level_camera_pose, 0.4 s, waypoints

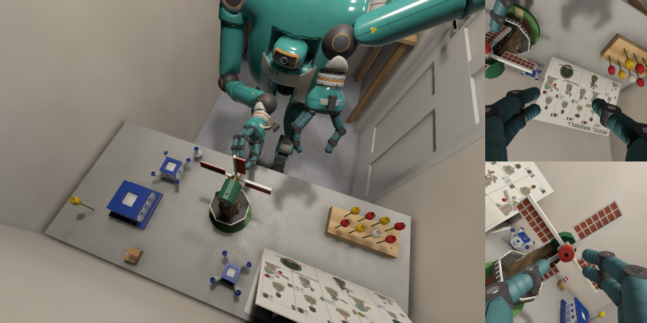R 22 623 328, -34 -3 -94, -50 -84 21, 40, tips 0 -29 146, 12 28 147, -12 28 147. L 196 508 307, -8 79 -61, 100 10 -1, 63, tips 0 41 145, 12 -40 147, -12 -40 147. Base. Camera 832, 3 89 46, 100 -3 0
R506656332466497406450416521040t500500500i500500500m500500500 L549627327492579439600510499063t500500500i500500500m500500500 B500500500

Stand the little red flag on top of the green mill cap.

R491651340464515408465406498040 L549627327492578439600510499064
